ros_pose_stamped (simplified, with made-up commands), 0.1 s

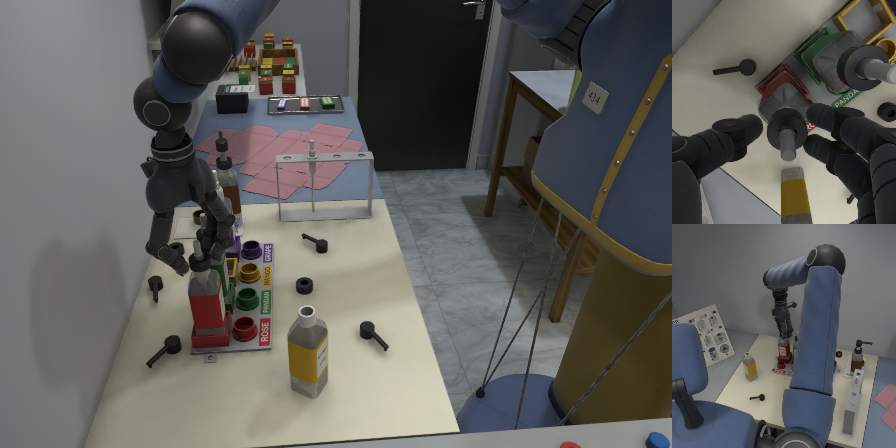R 892 -35 196, -3 0 -100, -82 -57 2, 37, tips 0 -30 176, 15 29 178, -15 29 178. Base. Camera 848 684 710, -22 -80 -55, -96 26 0
pose: {position: {x: 0.8922, y: -0.0351, z: 0.1957}, orientation: {x: 0.887, y: -0.462, z: -0.012, w: 0.006}}
gripper: {position: 0.0367}
thumb: {thumb_x: 0.0000, thumb_y: -0.0302, thumb_z: 0.1764}
index: {index_x: 0.0152, index_y: 0.0288, index_z: 0.1780}
middle: {middle_x: -0.0152, middle_y: 0.0291, middle_z: 0.1778}
base: {forward: 0.0000, left: 0.0000, turn_left: 0.000}

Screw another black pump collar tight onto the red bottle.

pose: {position: {x: 0.8909, y: -0.0333, z: 0.1963}, orientation: {x: 0.969, y: -0.247, z: -0.012, w: 0.000}}
gripper: {position: 0.0364}
thumb: {thumb_x: 0.0000, thumb_y: -0.0300, thumb_z: 0.1763}
index: {index_x: 0.0152, index_y: 0.0291, index_z: 0.1781}
middle: {middle_x: -0.0152, middle_y: 0.0281, middle_z: 0.1776}
base: {forward: 0.0000, left: 0.0001, turn_left: 0.000}
